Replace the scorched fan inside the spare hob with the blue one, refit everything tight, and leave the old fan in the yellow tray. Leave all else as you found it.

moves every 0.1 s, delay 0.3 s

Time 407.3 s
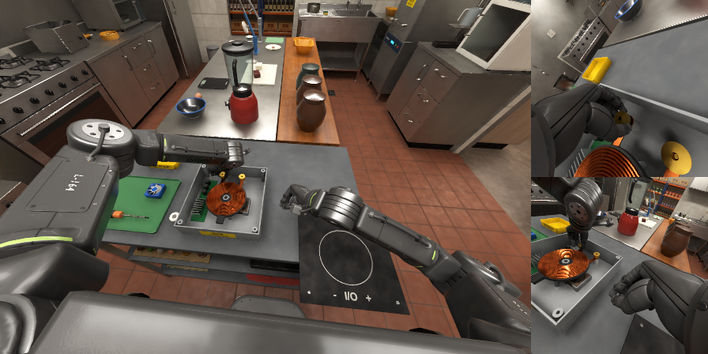C552 R515619316456590498495500600000t513536602i520542605m504541605r492535551l482534546e601602262 L457641364501600499586499450016t514475604i520446605m505445605r491464547l482465543e425558314 E506551

L500498499500474500500
L500498499501484500500e518499501
hold
hold
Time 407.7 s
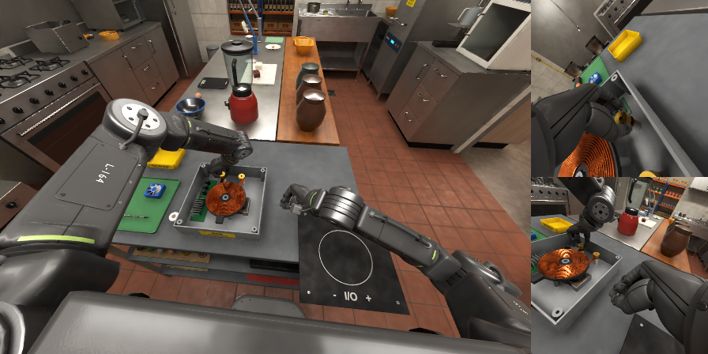C552 R515618316456590498495500600000t513536602i520542605m504541605r492535551l482534546e601601262 L457640364500600499600500496016t515475604i520446605m505445605r491464547l482465543e440552317 E506552

Lt499480493
hold
hold
L500497498
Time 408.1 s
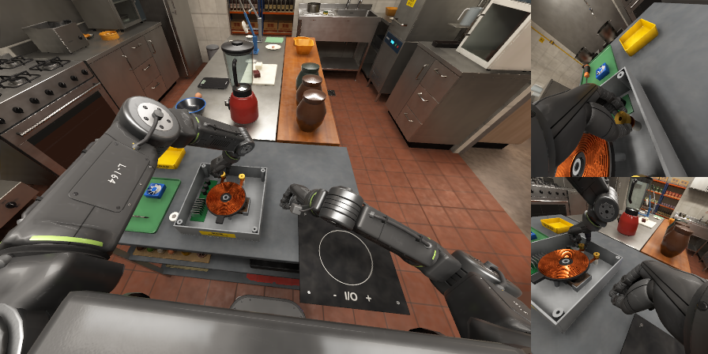C552 R515618316456590498495500600000t513536602i520542605m504541605r492535551l482534546e601601262 L457640365500600500600500510016t514475604i520446605m505445605r491464547l482465543e444551318 E506551

L500496498
hold
hold
hold
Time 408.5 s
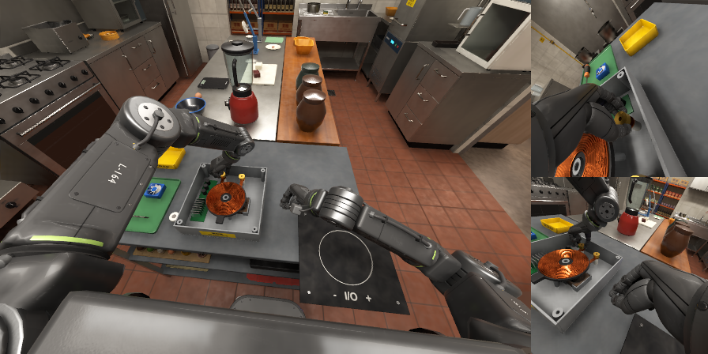C552 R515618316456590498495500600000t513536602i520542605m504541605r492535551l482534546e601601262 L457640365500600500600500510017t513475604i520446605m505445605r491464547l482465543e445551318 E506552

hold
L500494499
L500488499e504492501
L500480499e504483500
L500474499500501500500e503477499
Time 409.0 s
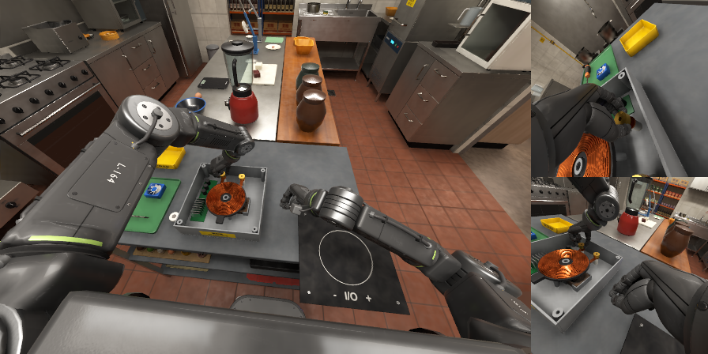C552 R515618316456590498495500600000t513536602i520542605m504541605r492535551l482534546e601601262 L457639365500600500600500510017t513475604i520446605m505445605r491464547l482465543e444551318 E506551

L496472499500506500500
L490474498499512500500
L482481497499523500500
L475489496500532500500
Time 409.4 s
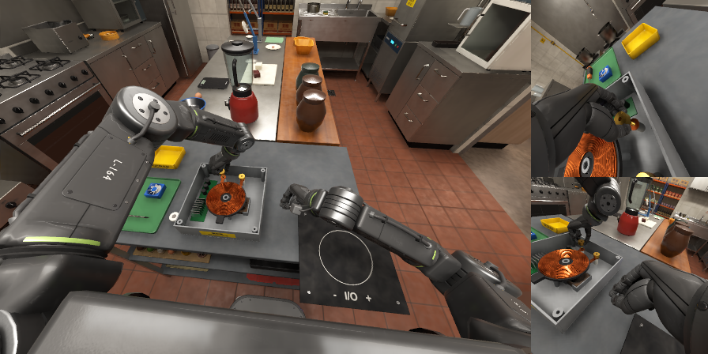C552 R515618316456590498495500600000t513536602i520542605m504541605r492535551l482534546e601601262 L457635365500600500600500509017t513475604i520447605m505445605r491464547l482465543e445546318 E506552

L470495495500539500500
L469498494500542500500e453484486
L469499494499543500500e446492483
L469499494499544500500e436503478
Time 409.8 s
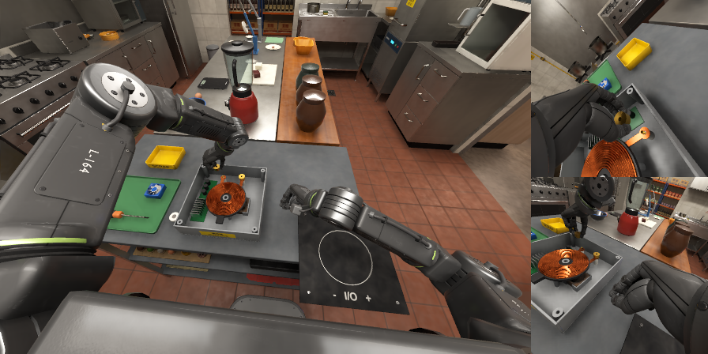C552 R515619316456590498495500600000t513536602i520542605m504541605r492535551l482534546e601602262 L453628364500600500599500489017t513475604i520447605m505445605r491464547l482465543e438537316 E506551

L469499494500544499500e429511471
L469499494500544499500e428518465
L468499494501543499500e429524458
L468499495501543500500e434527453
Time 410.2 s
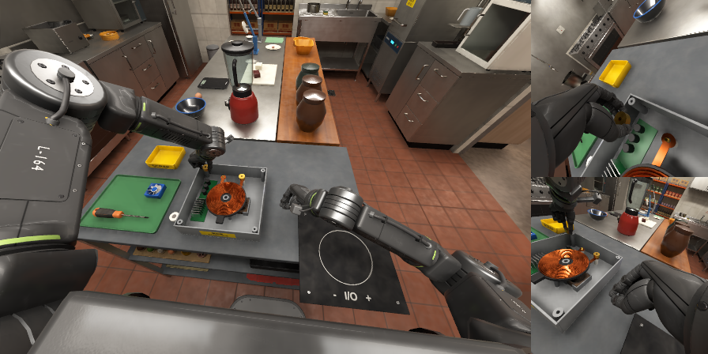C552 R515618316456590498495500600000t513536602i520542605m504541605r492535551l482534546e601601262 L443628363500600499583500444016t513475604i520447605m505445605r491464547l482465543e422533311 E506552

L467499495501543500500e441529450
L467499495501543500500e450528450
L469504496501541500500e462525457
L473510496501538500500e474521467
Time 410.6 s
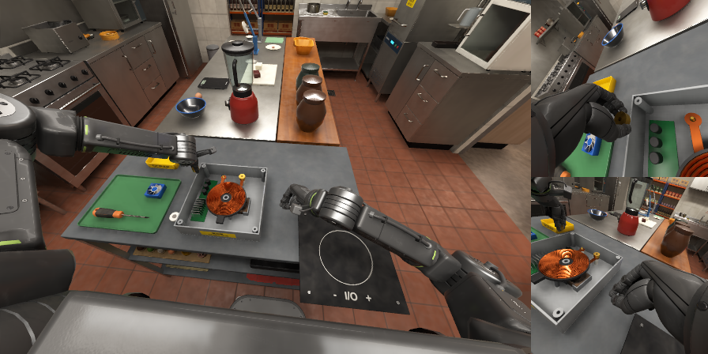C552 R515618316456590498495500600000t513536602i520542605m504541605r492535551l482534546e601602262 L433628362500600498547498412016t513475604i520447605m505445605r491464547l482465543e399539299 E506551

Re500499500 L480523498501527500500e487523483
L488535498e497526495
L494544499
L498547499
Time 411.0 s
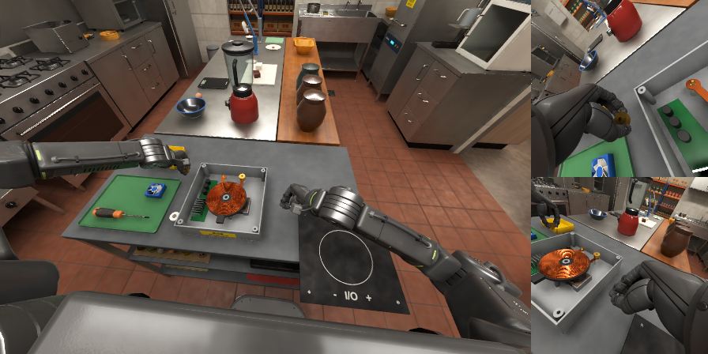C552 R515618316456590498495500600000t513536602i520542605m504541605r492535551l482534546e602601262 L423629361500600498503498400016t513475604i520447605m505445605r491464547l482465543e385548285 E506551

L500542499
L501533498
L501523498
L501515498
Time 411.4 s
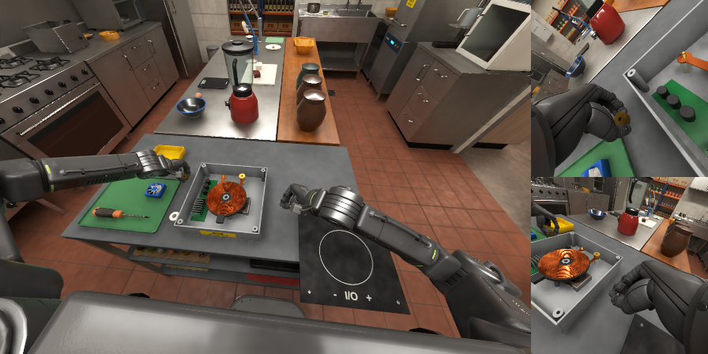C552 R515618316456590498495500600000t513536602i520542605m504541605r492535551l482534546e602601262 L420642361499600499490499401016t513475604i520447605m505445605r491464547l482465543e385555285 E506552

hold
L501504499
hold
hold
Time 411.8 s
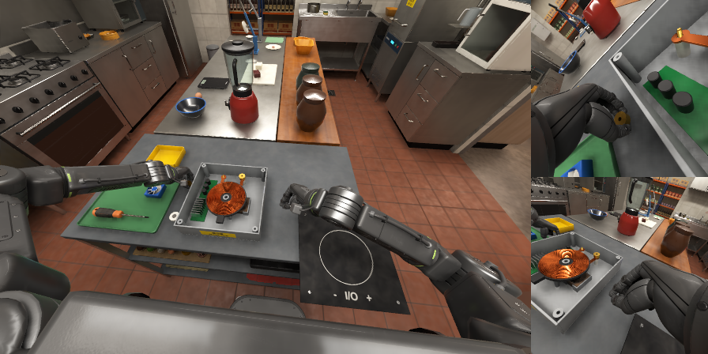C552 R515618316456590498495500600000t513536602i520542605m504541605r492535551l482534546e601601262 L420651361500600499490499401016t513475604i520447605m505445605r491464547l482465543e387560287 E506552

hold
Lm500511495
Lt500485495i498507498m500509496
Lt500495499i499502499m500503499
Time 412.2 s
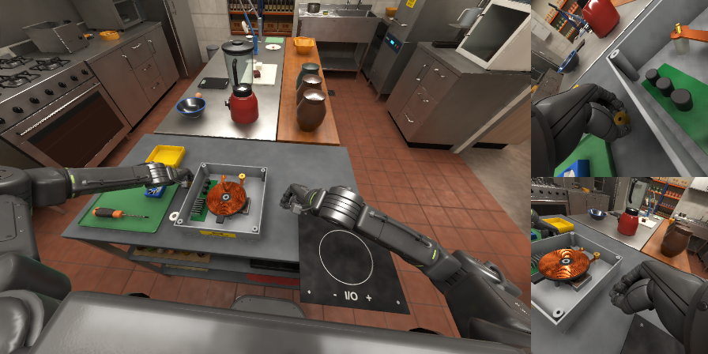C552 R515618316456590498495500600000t513536602i520542605m504541605r492535551l482534546e601601262 L420652361500600499490499401016t513475604i520447605m505445605r491464547l482465543e388561287 E506552

Lt500501500i500499500m500499500
Lt500501500
Lt500501500i500498500m500498500
Lt500502500i500498500m500498500
Lt500506500i500494500m500494500r500501501l500500501
Lt500510500i500491500m500491500
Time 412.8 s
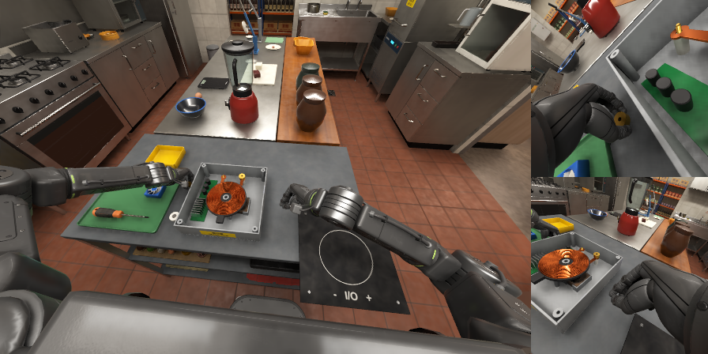C552 R515618316456590498495500600000t513536602i520542605m504541605r492535551l482534546e601601262 L420652361500600499490499401020t512477604i520445605m505443605r491464547l482465543e388561287 E506552

Lt500508500i500492500m500493500r500500504l500502504
Lr500501503l500501503
Lr500501506l501502505
hold
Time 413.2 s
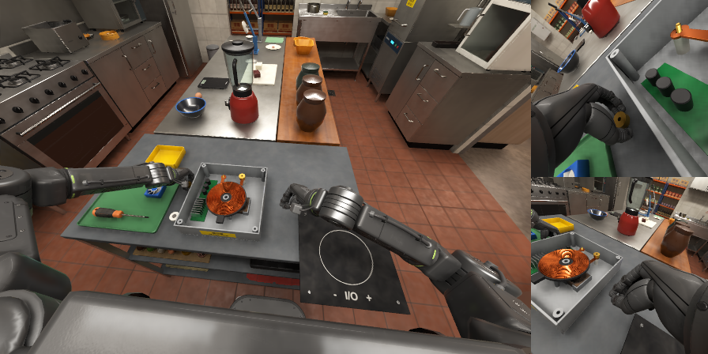C552 R515618316456590498495500600000t513536602i520542605m504541605r492535551l482534546e601601262 L420652361500600499490499401034t512484605i520438605m505436605r491465548l481465544e388561287 E506551

Lr500501504l501501503
Lr500500502
hold
Lr500500501
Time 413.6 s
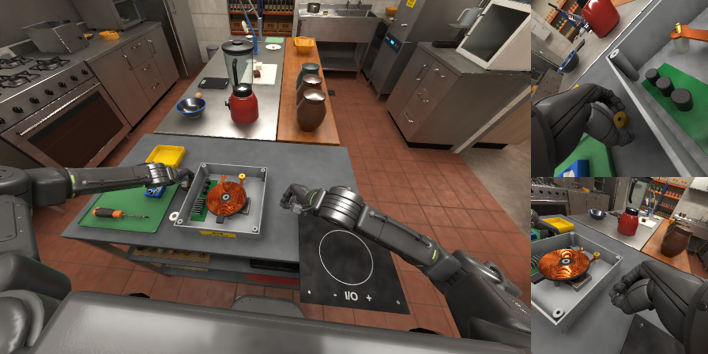C552 R515618316456590498495500600000t513536602i520542605m504541605r492535551l482534546e601601262 L420652361500600499490499401039t512487604i520435605m505434605r492466554l482467549e388561287 E506552

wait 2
L501485499
L501470499
L501454500
L501446499t500498500i500501500m500502500
L508445499500502500500t501494499i500503500m500503499
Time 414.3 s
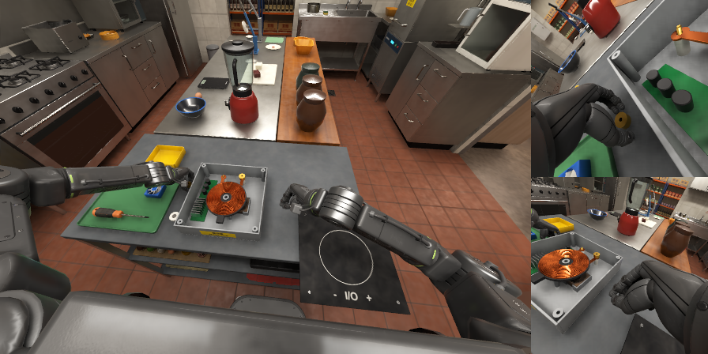C552 R515618316456590498495500600000t513536602i520542605m504541605r492535551l482534546e601601262 L420650361500600499490499401040t512487604i520435605m505434605r492466555l482468550e387561287 E506552

L516450499500504500500t500498500i500501500m500502500
L531463500500509500500t500493499i500503500m500503499r500500499
L546477501500514500500t500502500i500499500m500500501r500499500
L558488501500518500500r500500501
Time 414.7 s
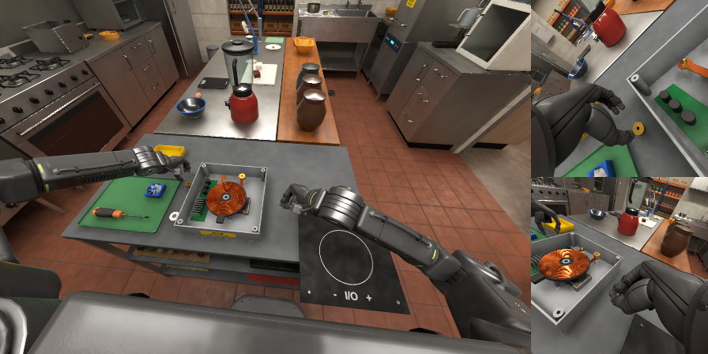C552 R515618316456590498495500600000t513536602i520542605m504541605r492535551l482534546e602601262 L421634361500600499489499401035t513484604i520437605m505436605r492466555l482468550e384554283 E506552

L564496501500520500500i500499500r500500501
L567499501500520500500
L569500501500521500500
L569501501500521499500e533499536
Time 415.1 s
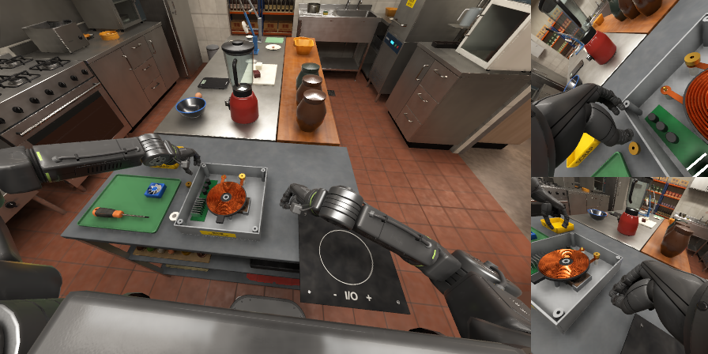C552 R515618316456590498495500600000t513536602i520542605m504541605r492535551l482534546e601601262 L435627362499600499474499403035t513484604i520436605m505437606r492466556l482468550e385551285 E506552

L569501501500521499500e536498535
L569501501500521499500e539498534
L565501500500519500500e539500531
L548501500501514500500e530500522
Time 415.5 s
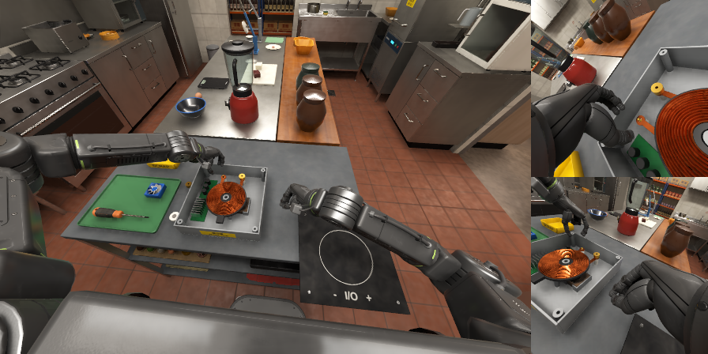C552 R515618316456590498495500600000t513536602i520542605m504541605r492535551l482534546e601602262 L457627362499600499453499412036t513485604i520436605m505436606r492466556l482468550e394551295 E506552

hold
hold
L502499498500501499500
hold
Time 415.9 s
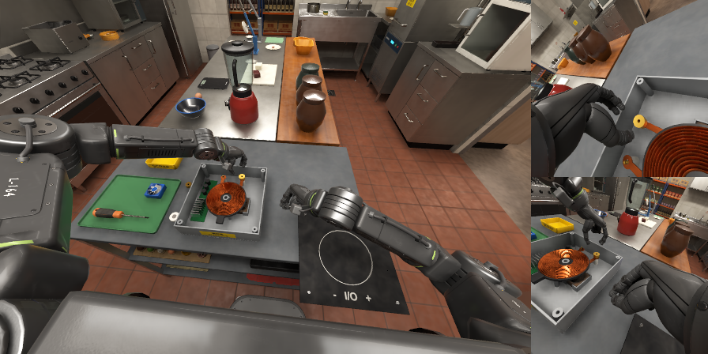C552 R515619316456590498495500600000t513536602i520542605m504541605r492535551l482534546e601601262 L475628363499600499437499423036t513485604i520436605m505436606r492466556l482468550e405551305 E506552

L500499499
hold
hold
L500503498500514501500
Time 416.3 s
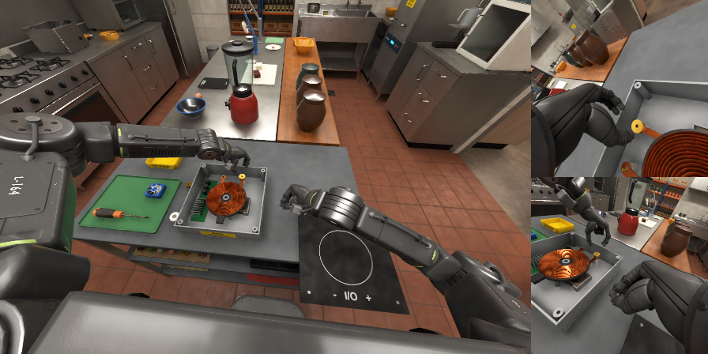C552 R515619316456590498495500600000t513536602i520542605m504541605r492535551l482534546e601602262 L477628363500600500435499424036t513485604i520436605m505436606r492466556l482468550e407551306 E506552

L500506499500529501500
L500508500500541500500e502526500
L501508501501548499500
L501509499501553498500
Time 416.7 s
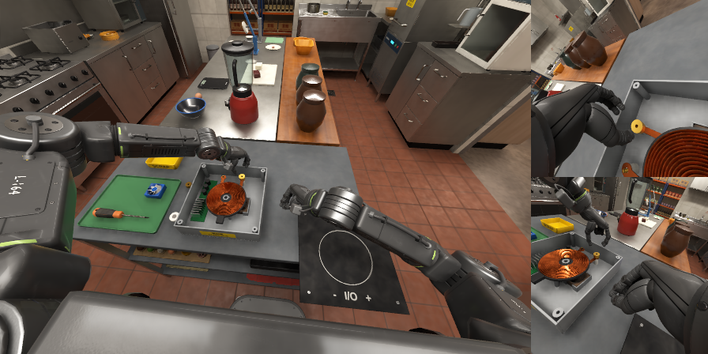C552 R515619316456590498495500600000t513536602i520542605m504541605r492535551l482534546e601602262 L477629362499600499430498429036t513485604i520436605m505436606r492466556l482468550e407551306 E506551

L501510498500556498500
L501511497500552497500
L502512497500545497500
L502513498501532498500
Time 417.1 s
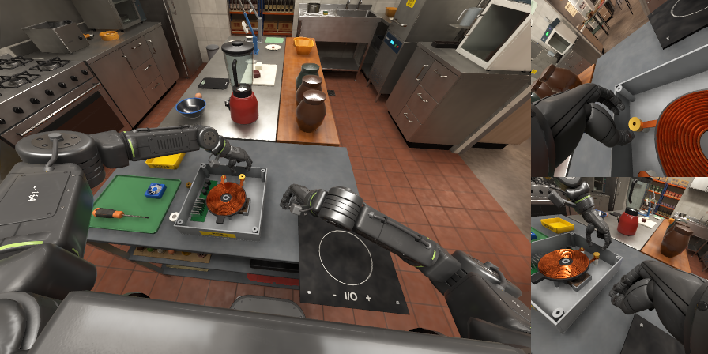C552 R515619316456590498495500600000t513536602i520542605m504541605r492535551l482534546e601602262 L477632363497600500404497472036t513485604i520436605m505436606r492466556l482468550e409560306 E506551

L501514498501519499500
L500515499e516508506
L499517498
L500513499
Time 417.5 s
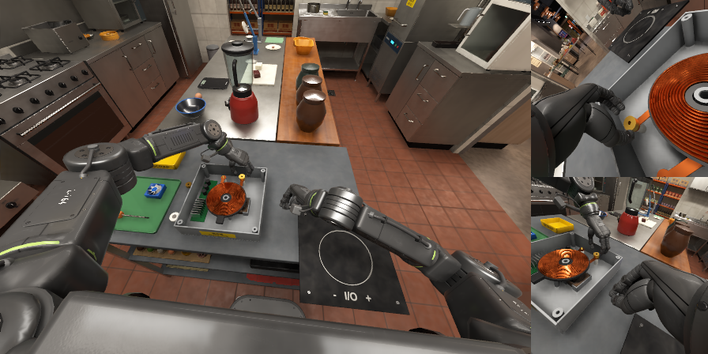C552 R515619316456590498495500600000t513536602i520542605m504541605r492535551l482534546e601602262 L477636363500600500402500519036t513485604i520436605m505436606r492466556l482468550e417569309 E506551

L500508499
L500503499
hold
hold
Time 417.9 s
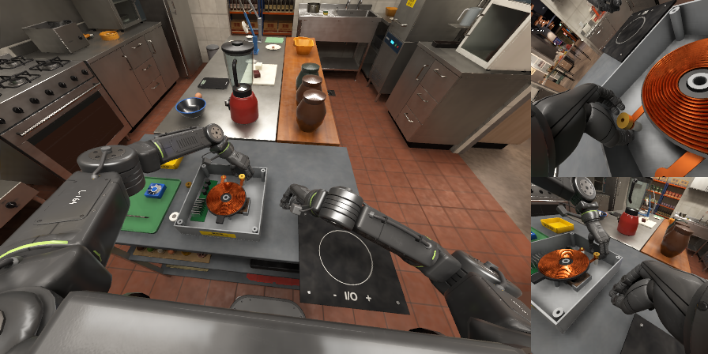C552 R515618316456590498495500600000t513536602i520542605m504541605r492535551l482534546e601601262 L477641363500600500403500523036t513485604i520436605m505436606r492466556l482468550e421572310 E506552

Lm500502499
Lt500494500i500506500m500507499
Lt500488500i500511500m500511499
Lt500495500i500502500m500502500r500500499
Lt501486497i499506498m500506498r500500498l500499499
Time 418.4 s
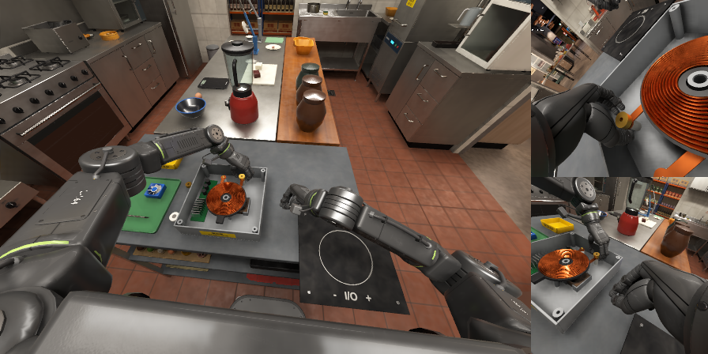C552 R515618316456590498495500600000t513536602i520542605m504541605r492535551l482534546e601601262 L477642363500600500403500523035t513485604i520437605m505437605r492466556l482468550e421572310 E506552

Lt500503500i500504500m500503500r500500499l500500501
Lt500493498i500505499m500504499l500499500
Lt502483495i499508498m499507498r500500498l500500499
Lt503471489i498512496m499511495l501500498
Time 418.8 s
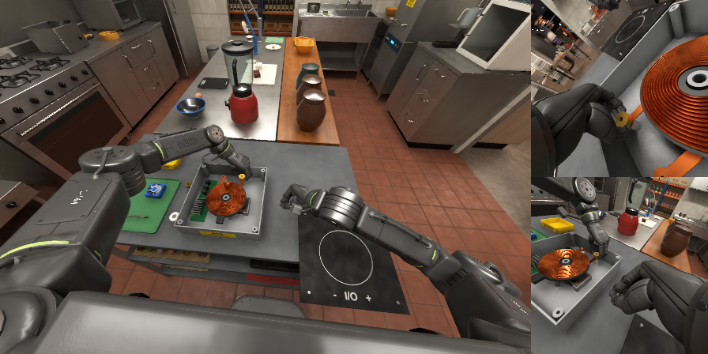C552 R515618316456590498495500600000t513536602i520542605m504541605r492535551l482534546e601601262 L477642363500600501403500523020t513477604i520444604m505445604r492466555l482467549e421572310 E506552

Ll501500498
Lt504472489i498513496m500511496r500500498l501500498
Li498514495m500511495r500500498l500500498
Lr500500498l500500498
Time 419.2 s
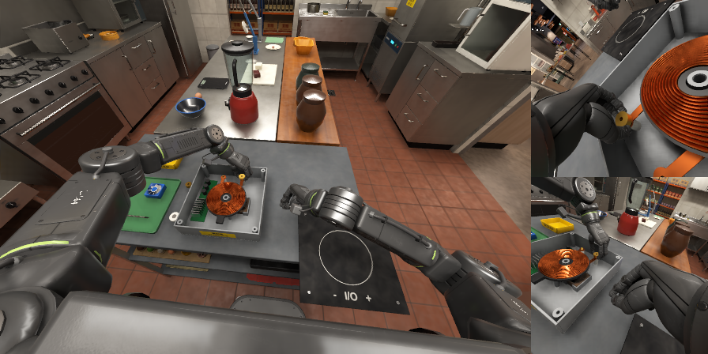C552 R515618316456590498495500600000t513536602i520542605m504541605r492535551l482534546e601601262 L477642363500600501403500523016t512476604i520446605m505447604r492466553l482467548e421572310 E506552

Lr500500498l500500498
hold
Lr500500498l500499498
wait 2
L501499498500495500500r500499499l500499499
L501499498500487500500
L501499499500476500500
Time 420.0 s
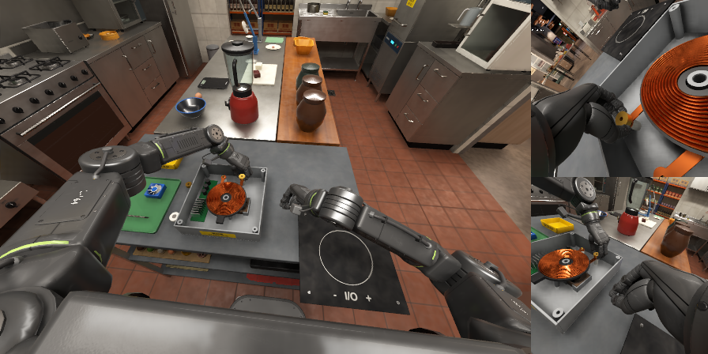C552 R515618316456590498495500600000t513536602i520542605m504541605r492535551l482534546e601601262 L477641363500600500403500523016t512476604i520446605m505448604r492466549l482466544e421572310 E506552

L501499499500466500500
L500499499500457500500t505472488r499499499e474484491
L500499499500451500500
L501500499500450500500
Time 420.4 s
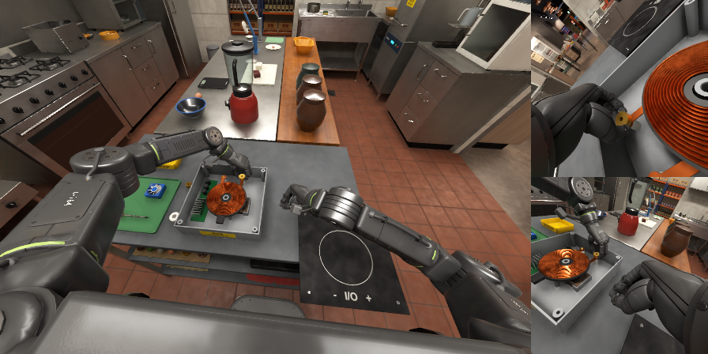C552 R515618316456590498495500600000t513536602i520542605m504541605r492535551l482534546e601601262 L477642363499600500400499507016t512476604i520447605m505448604r492466548l482465543e418571309 E506551

L501500498500453499500
L501500497500457498500e496479501
L502500497500456498500
L502500498500452498500
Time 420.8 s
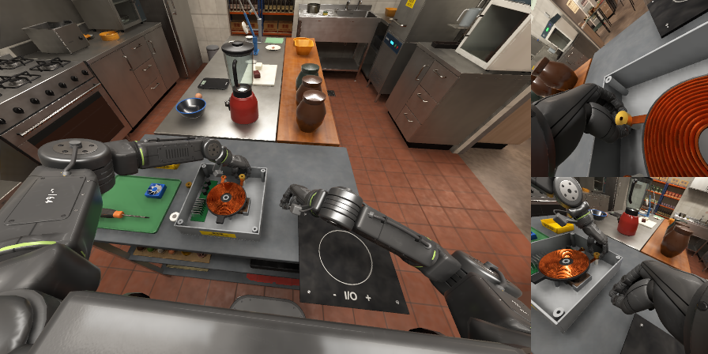C552 R515619316456590498495500600000t513536602i520542605m504541605r492535551l482534546e601602262 L477642363497600500410497457016t512476604i520446605m505448604r491465547l482465543e411565307 E506551

L501499499501447499500
L500499500502444499500t509473489i498514495m499513495r500499499
L500500501502443500500t512474489e516524504
L500500502500443500500t513476490m498515493
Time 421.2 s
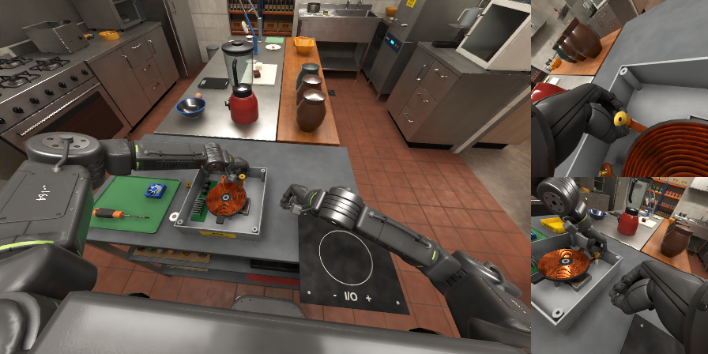C552 R515619316456590498495500600000t513536602i520542605m504541605r492535551l482534546e601602262 L477642362499600498441498420016t508475603i520447605m506446605r491465547l482465543e409561307 E506551

L500500502499443500500t513478491i497514495m498514493
L501500501498443500500t510480493i497513496m499511495e538506516
L502500499499444500500t507478492i498512496e546493521
L503500499499444500500t505473489i498514495m500509496e557474526
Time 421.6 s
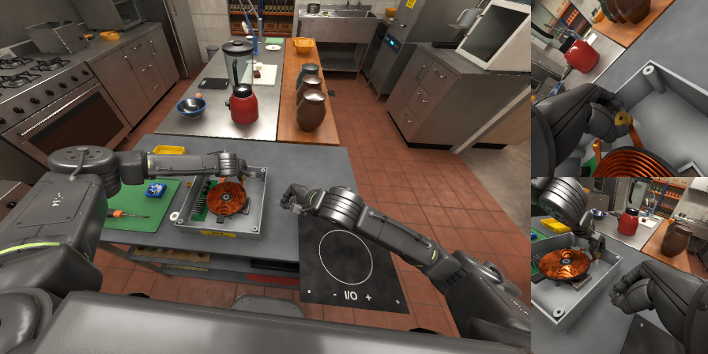C552 R515618317456590498495500600000t513536602i520542605m504541605r492535551l482534546e601601263 L477641363500600501497501400016t511475604i520446605m505446605r491464547l482465543e412569307 E506552

L503500499499444501500e564461525
L502500500500444502500m500510495e571458521
L501499500500445502500i498516495m500511495e569466514
L501499500500447502500i499516494e565476507
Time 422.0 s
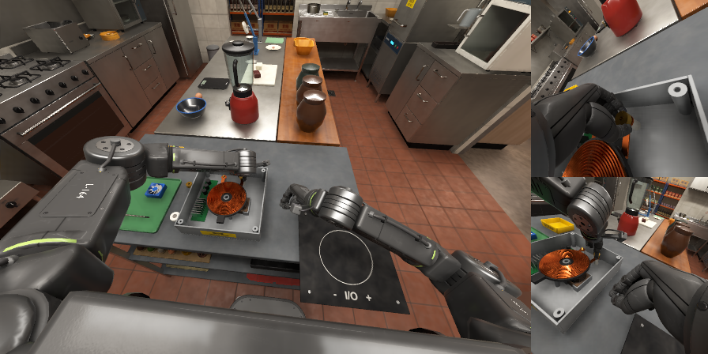C552 R515619317456590498495500600000t513536602i520542605m504541605r492535551l482534546e602602263 L477642363501600499555499416016t513476604i519446605m504448604r491464547l482465543e425568313 E506552

L501499500500453501500e556485502
L501499501500461500500e547493500
L501499501500473500500
Lt504478492i498512496m500509497
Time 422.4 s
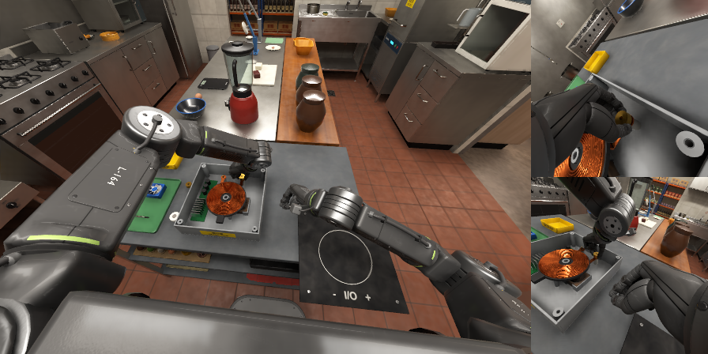C552 R515619317456590498495500600000t513536602i520542605m504541605r492535551l482534546e601602263 L476642363500600500592500461016t514475604i520446605m504448604r491464547l482465543e444556318 E506551

Lt502491498i499505499m500504499
Lt501500500i500499500m500500499
Lt502501500m500499499
L501500499t502501500i500498500
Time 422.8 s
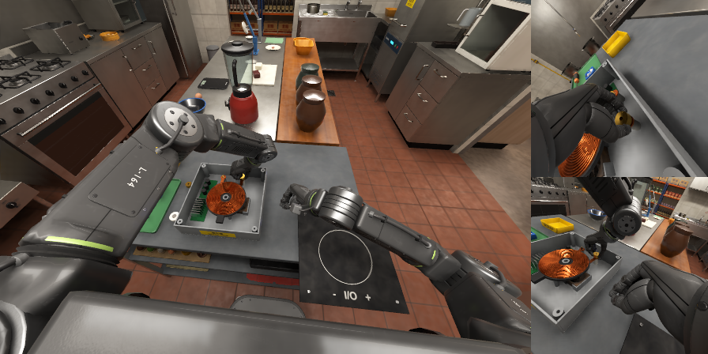C552 R515618317456590498495500600000t513536602i520542605m504541605r492535551l482534546e601602263 L477641363500600500599500488016t512476604i520446605m504447605r491464547l482465543e455554318 E506552

Lt502501500i500497500m500499500
Lt501504500i500495500m500496500r500500501l500500501
Lt500508500i500493500m501491500r500501503
Lt500506500m501490500l500502505
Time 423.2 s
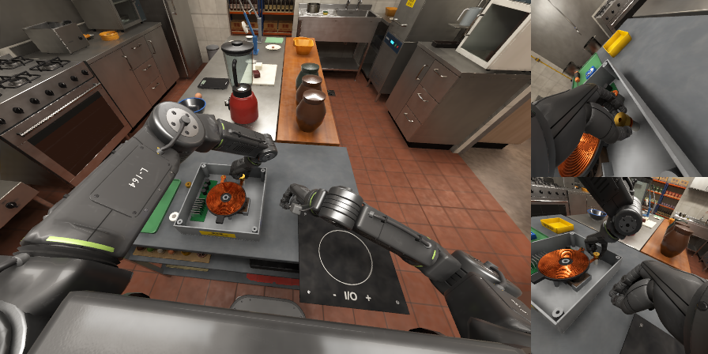C552 R515618316456590498495500600000t513536602i520542605m504541605r492535551l482534546e601601262 L477641363500600500599500489021t513479604i520444605m504445604r491464547l482465543e456554317 E506551

Lm501495501r500502506l500501503
Lt500501500r500500504
Lr500500503l501500501
L499499499500501500500r500500502l501500501
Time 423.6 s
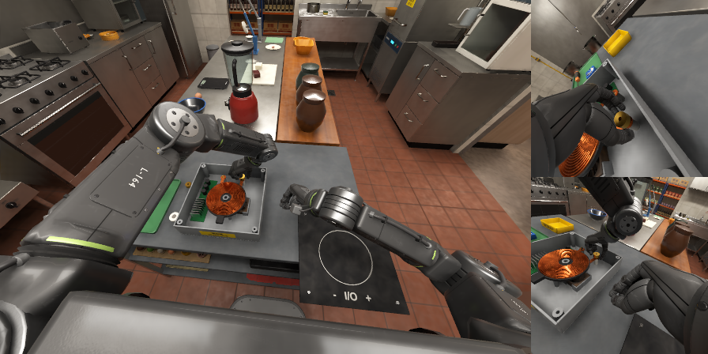C552 R515618316456590498495500600000t513536602i520542605m504541605r492535551l482534546e601601262 L477641363500600500599500489035t513485604i520438605m505436605r491465550l482466546e456554317 E506552

L499494499500510500500r500501503
L499488499500522500500r500500502l500500501
L499484499500540500500r500500501l500500501
L498482498500555500500l500500501e460474500
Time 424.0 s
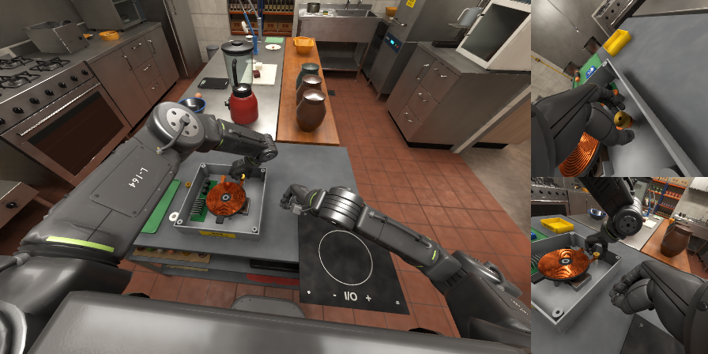C552 R515618316456590498495500600000t513536602i520542605m504541605r492535551l482534546e601601262 L477641363500600500599500489036t513485604i520437605m505436605r491466554l482466548e456554317 E506552

L499484498500565500500l500500501e446480497
L500487497499571499500e434495494
L501492498500573499500e425510488
L501495498500574499500e422522482
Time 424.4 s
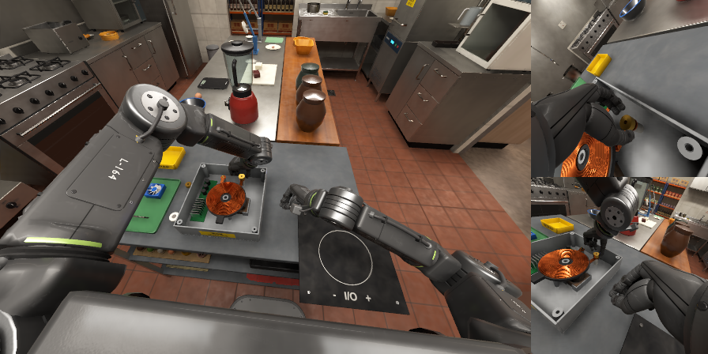C552 R515619316456590498495500600000t513536602i520542605m504541605r492535551l482534546e601602262 L476637363499600499585500447036t513485604i520437605m505436605r492466555l482466549e449546318 E506552

L500497499501574499500e428524478
L498497499501573499500e443516478
L497498499501568499500e457510481
Re501500500 L498499499501563499500e475501487
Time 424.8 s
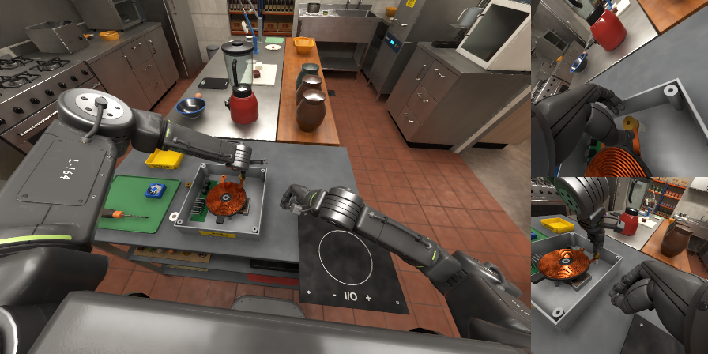C552 R515619316456590498495500600000t513536602i520542605m504541605r492535551l482534546e601601262 L477635362499600498520498402036t513485604i520437605m505436605r492466555l482466549e428547315 E506551

Re500500501 L499500499501557498500e493490496
L499500502502548498500e501493500
L500499504502540498500
L500500504502535498500e491531494
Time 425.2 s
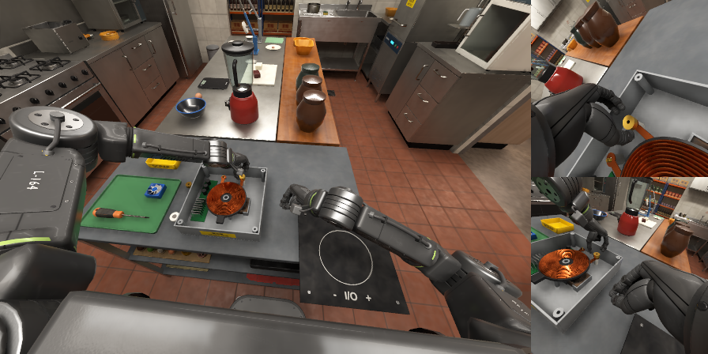C552 R515619316456590498495500600000t513536602i520542605m504541605r492535551l482534546e601601262 L477635362498600498447497415036t513485604i520437605m505436605r492466555l482466549e412550309 E506551

L500501502501536498500e490547492
L498507500500546499500
L498512498500556499500
L500515498500557498500
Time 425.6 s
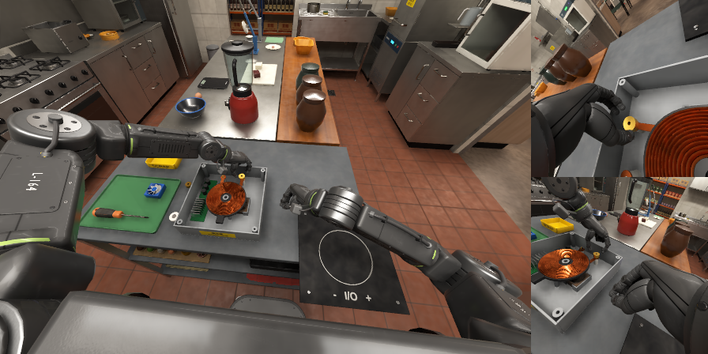C552 R515618316456590498495500600000t513536602i520542605m504541605r492535551l482534546e601601262 L477635363498600499415498447036t513485604i520437605m505436605r492466555l482466549e411551308 E506552

L502516497500550497500
L502511497500534497500
L502506497
L500502498
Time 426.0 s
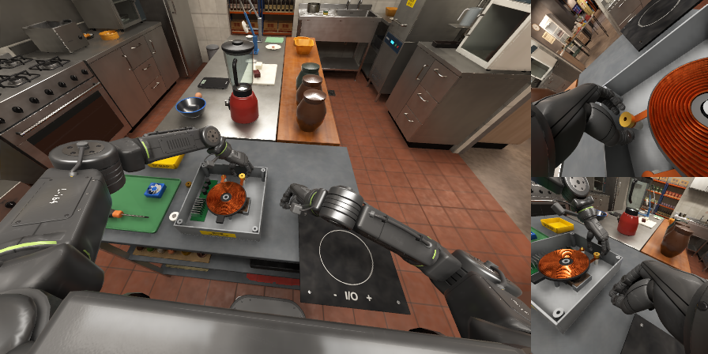C552 R515618316456590498495500600000t513536602i520542605m504541605r492535551l482534546e601601262 L477639363498600500400498501036t513485604i520437605m505436605r492466555l482466549e414567308 E506552

hold
hold
hold
Lt500498500i499502500m500503500l501501501
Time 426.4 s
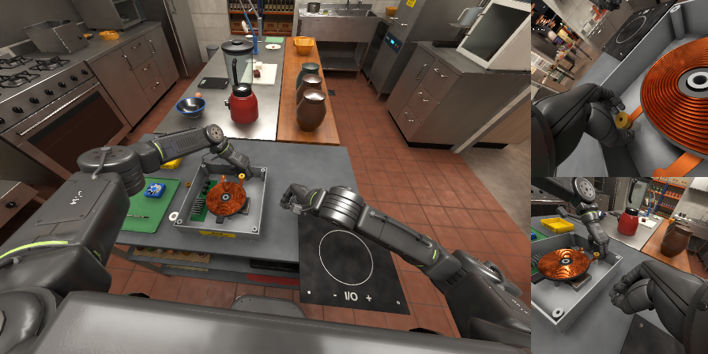C552 R515618316456590498495500600000t513536602i520542605m504541605r492535551l482534546e601601262 L477641363500600500403500523036t513485604i520437605m505436605r492466555l482466549e421572310 E506551

Lt500492500i499508500m500508500
Lt500493500i500506500m500507500
Lt500493499i500503500m500503499
Lt499500500i500501500m500502500
Lt500497500i500505500m500505500
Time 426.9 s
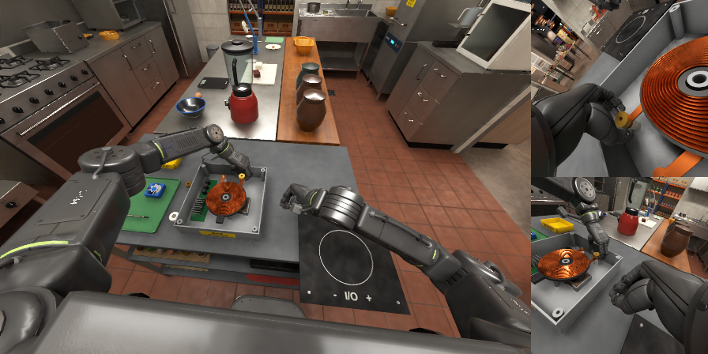C552 R515618316456590498495500600000t513536602i520542605m504541605r492535551l482534546e601601262 L477641363500600500403500523028t513481604i520441605m505441606r492466555l482467550e421572310 E506551

Lt500502500i500505500m500504500
Lt500497499i500502499m500501499
Lt501488497i499504498m500504498r500500498l500500498
Lt502480494i499508497m500508496
Lt502480493i498510497m499509496r500500497l501500498
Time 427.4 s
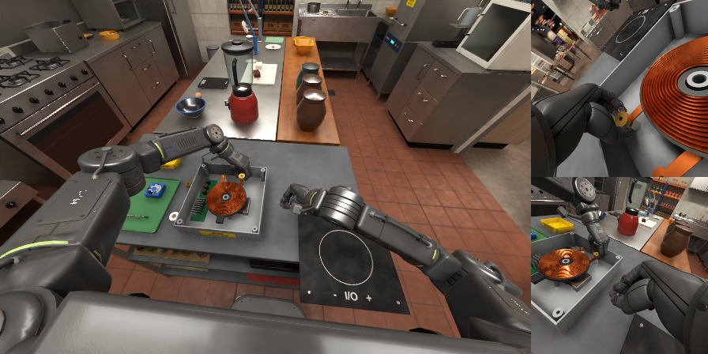C552 R515618316456590498495500600000t513536602i520542605m504541605r492535551l482534546e601601262 L477641363500600500403500523020t513478604i520445606m505445606r492466555l482467550e421572310 E506551

L500499498501493500500t502480494i498511497m499510496l501500498
L501499498501484500500t502481494i498512497r500500498e488493497
L501499498500473500500r500500498l500500498
L500499499500463500500m500508497r500500498l500500498
